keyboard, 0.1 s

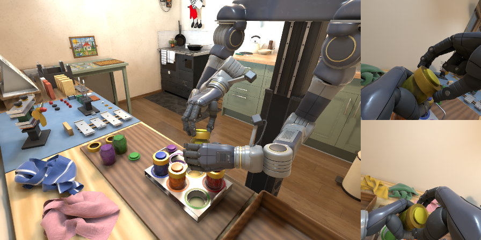R 58 289 470, -11 89 -44, -83 -32 -45, 50, tips 10 14 124, 25 78 126, 7 79 125, -10 43 56, -22 42 51. L 33 349 475, -57 39 72, 82 30 49, 19, tips 15 -26 122, 21 -62 124, 4 -57 122, -12 -58 120, -28 -63 109. Base. Camera 524, 0 47 88, 100 0 0

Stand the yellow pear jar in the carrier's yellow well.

R> i1 q1 j1 x15 thumb 2 0 0 L> z2 thumb 0 2 0 middle 0 -1 0 ring 0 -1 0 little 0 -1 0
